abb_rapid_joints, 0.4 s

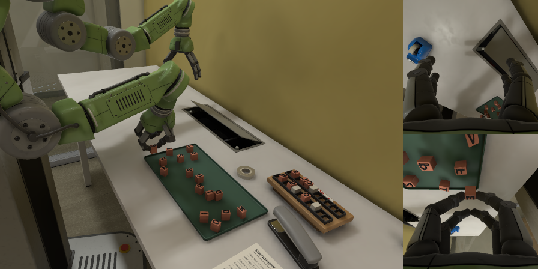R joints -28 -52 67 86 69 -121 -127, 263 31 69, -17 43 -89, -93 -37 0, 16, tips 18 -16 146, 18 16 146, -18 7 143, -18 -7 143. L joints 34 -20 81 55 112 157 -133, 409 421 162, 0 0 -100, 86 -50 0, 126, tips 18 74 147, 18 -74 147, -18 -74 147, -18 74 147. Torso joints 684. Base. Camera 233 -716 504, 21 85 -48, 98 -21 6
T_ROB_R: MoveAbsJ [-28.3,-51.5,67.3,86.5,68.8,-120.8,-127.2], vmax, fine, tool0;
T_ROB_R: g_MoveTo 15.6;
T_ROB_R: Set_thumb [18.5,-16.1,146.2];
T_ROB_R: Set_index [18.4,15.6,145.9];
T_ROB_R: Set_middle [-18.4,7.2,143.4];
T_ROB_R: Set_ring [-18.4,-7.3,143.3];
T_ROB_L: MoveAbsJ [34.2,-19.7,80.6,55.4,111.7,157.4,-132.6], vmax, fine, tool0;
T_ROB_L: g_MoveTo 126.1;
T_ROB_L: Set_thumb [18.4,74.0,146.6];
T_ROB_L: Set_index [18.4,-74.1,146.5];
T_ROB_L: Set_middle [-18.4,-74.1,146.5];
T_ROB_L: Set_ring [-18.4,74.1,146.5];
Set_torso [683.7];
Set_base [0.0,0.0,0.0];

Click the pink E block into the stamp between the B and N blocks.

T_ROB_R: MoveAbsJ [-18.3,-48.3,75.3,79.1,77.9,-133.3,-124.8], vmax, fine, tool0;
T_ROB_R: g_MoveTo 1.0;
T_ROB_R: Set_thumb [18.5,-9.6,144.1];
T_ROB_R: Set_index [18.4,6.4,142.8];
T_ROB_R: Set_middle [-18.4,6.0,142.8];
T_ROB_R: Set_ring [-18.4,-6.1,142.8];
